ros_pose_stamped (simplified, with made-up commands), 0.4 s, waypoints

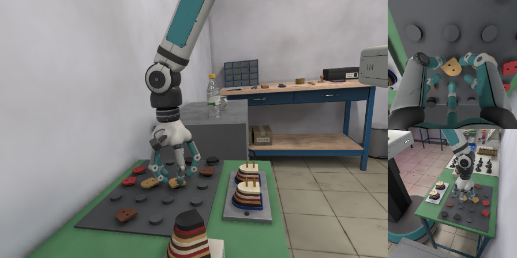R 608 -33 37, 0 0 -100, 58 -82 0, 54, tips 0 -35 147, 33 -11 146, 21 28 146, -21 28 147, -33 -11 146. Base. Camera 417 496 303, 23 -94 -26, -97 -21 -9
pose: {position: {x: 0.6082, y: -0.0325, z: 0.0369}, orientation: {x: -0.953, y: -0.303, z: 0.001, w: 0.002}}
gripper: {position: 0.0539}
thumb: {thumb_x: 0.0000, thumb_y: -0.0351, thumb_z: 0.1465}
index: {index_x: 0.0333, index_y: -0.0107, index_z: 0.1462}
middle: {middle_x: 0.0205, middle_y: 0.0284, middle_z: 0.1464}
ring: {ring_x: -0.0207, ring_y: 0.0279, ring_z: 0.1467}
little: {little_x: -0.0332, little_y: -0.0109, little_z: 0.1465}
base: {forward: 0.0000, left: 0.0000, turn_left: 0.000}

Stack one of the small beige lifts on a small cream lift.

pose: {position: {x: 0.6087, y: -0.0324, z: 0.0178}, orientation: {x: -0.952, y: -0.306, z: 0.001, w: 0.001}}
gripper: {position: 0.0433}
thumb: {thumb_x: 0.0000, thumb_y: -0.0284, thumb_z: 0.1465}
index: {index_x: 0.0278, index_y: -0.0092, index_z: 0.1461}
middle: {middle_x: 0.0165, middle_y: 0.0229, middle_z: 0.1464}
ring: {ring_x: -0.0177, ring_y: 0.0239, ring_z: 0.1467}
little: {little_x: -0.0267, little_y: -0.0083, little_z: 0.1465}
